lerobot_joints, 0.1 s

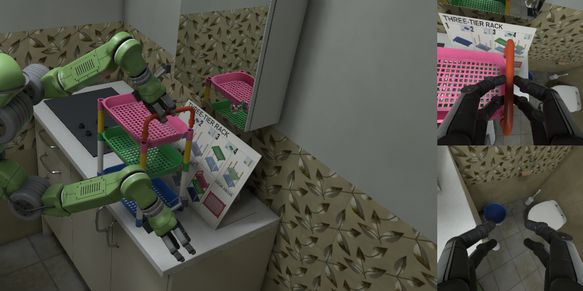R joints 58 -28 68 80 30 -98 95, 344 -617 140, 33 -52 -79, -59 -77 26, 49, tips 19 -32 146, 18 33 147, -18 32 147, -18 -33 147. L joints -61 70 23 35 119 125 -91, 487 -377 410, 48 -24 -85, -22 -96 15, 7, tips 18 10 145, 18 -13 145, -18 -5 145, -18 4 145. Torso joints 749. Base. Camera -459 -1211 1142, 70 47 -54, 62 -77 14
{"right_j1.pos": 57.8, "right_j2.pos": -28.3, "right_j3.pos": 67.8, "right_j4.pos": 80.2, "right_j5.pos": 30.0, "right_j6.pos": -98.2, "right_j7.pos": 94.7, "right_grip.pos": 39, "right_thumb_x.pos": 18.6, "right_thumb_y.pos": -32.0, "right_thumb_z.pos": 146.1, "right_index_x.pos": 18.4, "right_index_y.pos": 32.6, "right_index_z.pos": 146.6, "right_middle_x.pos": -18.4, "right_middle_y.pos": 32.4, "right_middle_z.pos": 146.6, "right_ring_x.pos": -18.4, "right_ring_y.pos": -32.7, "right_ring_z.pos": 146.5, "left_j1.pos": -60.9, "left_j2.pos": 70.2, "left_j3.pos": 23.5, "left_j4.pos": 34.5, "left_j5.pos": 118.6, "left_j6.pos": 124.6, "left_j7.pos": -90.8, "left_grip.pos": 6, "left_thumb_x.pos": 18.0, "left_thumb_y.pos": 10.2, "left_thumb_z.pos": 145.0, "left_index_x.pos": 18.4, "left_index_y.pos": -13.0, "left_index_z.pos": 144.7, "left_middle_x.pos": -18.4, "left_middle_y.pos": -4.8, "left_middle_z.pos": 144.6, "left_ring_x.pos": -18.4, "left_ring_y.pos": 3.6, "left_ring_z.pos": 145.1, "t1.pos": 748.6, "forward.pos": 0.0, "left.pos": 0.0, "turn_left.pos": 0.0}

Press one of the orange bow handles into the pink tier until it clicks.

{"right_j1.pos": 57.8, "right_j2.pos": -28.3, "right_j3.pos": 67.8, "right_j4.pos": 80.2, "right_j5.pos": 30.0, "right_j6.pos": -98.2, "right_j7.pos": 94.8, "right_grip.pos": 39, "right_thumb_x.pos": 18.6, "right_thumb_y.pos": -32.2, "right_thumb_z.pos": 146.1, "right_index_x.pos": 18.4, "right_index_y.pos": 32.5, "right_index_z.pos": 146.7, "right_middle_x.pos": -18.4, "right_middle_y.pos": 32.3, "right_middle_z.pos": 146.6, "right_ring_x.pos": -18.4, "right_ring_y.pos": -32.5, "right_ring_z.pos": 146.5, "left_j1.pos": -60.9, "left_j2.pos": 69.1, "left_j3.pos": 23.9, "left_j4.pos": 35.2, "left_j5.pos": 118.5, "left_j6.pos": 124.6, "left_j7.pos": -90.9, "left_grip.pos": 0, "left_thumb_x.pos": 18.2, "left_thumb_y.pos": -27.2, "left_thumb_z.pos": 117.8, "left_index_x.pos": 18.4, "left_index_y.pos": 39.5, "left_index_z.pos": 92.4, "left_middle_x.pos": -18.4, "left_middle_y.pos": 43.6, "left_middle_z.pos": 93.5, "left_ring_x.pos": -18.4, "left_ring_y.pos": -46.5, "left_ring_z.pos": 91.3, "t1.pos": 748.7, "forward.pos": 0.0, "left.pos": 0.0, "turn_left.pos": 0.0}
